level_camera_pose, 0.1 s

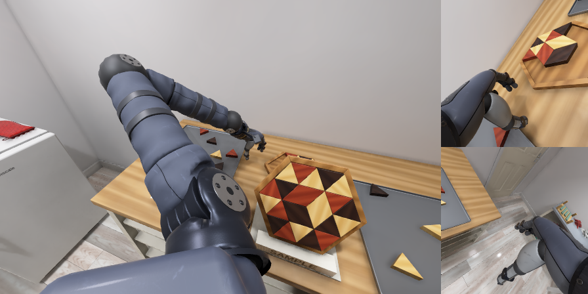R 577 184 -202, 0 100 0, 98 0 18, 96, tips 15 -12 123, 21 106 124, 4 106 125, -13 107 122, -28 104 102. L 143 445 545, 9 99 6, -79 11 -60, 64, tips 15 -7 124, 24 -86 125, 6 -87 125, -10 -41 64, -22 -40 58. Base. Head 80 37. Camera 525, 0 61 80, 100 0 0
R644546200500600500598500518096t500500500i500500500m500500500r500500500l500500500 L536611386509599506421511440064t500500500i500500500m500500500r500500500l500500500 B500500500 E500500

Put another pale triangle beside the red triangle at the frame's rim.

L522611393504600505435507425064r500500501l501500501
